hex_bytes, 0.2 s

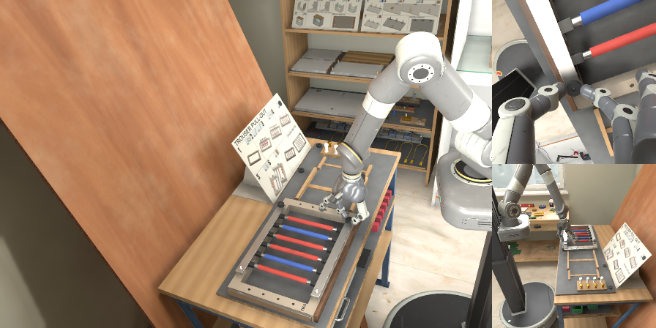R 222 1112 1200, -3 100 3, -63 -4 77, 20, tips 0 -23 175, 30 99 175, 0 20 177, -30 101 174. Base. Camera 2060, -7 58 81, 99 12 0

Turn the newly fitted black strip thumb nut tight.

8028047FF7F77A3DAEF818008008008008008008008008008007EA805800800800
